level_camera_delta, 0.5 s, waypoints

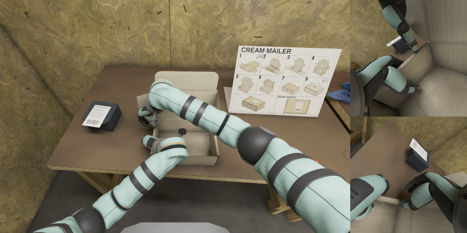R -99 526 389, 16 99 -5, -87 17 47, 28, tips 13 19 104, 17 60 105, 3 60 105. L -88 583 338, 1 93 36, 92 13 -36, 29, tips 13 -14 105, 18 -59 105, 4 -54 105. Base. Head 0 45. Camera 1393, 0 77 64, 100 0 0

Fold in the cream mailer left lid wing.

R530440500501501502513t500491501i500509501m500509500 L500500502499500500501t499497500i500499500m500493500 B500500500 E498500
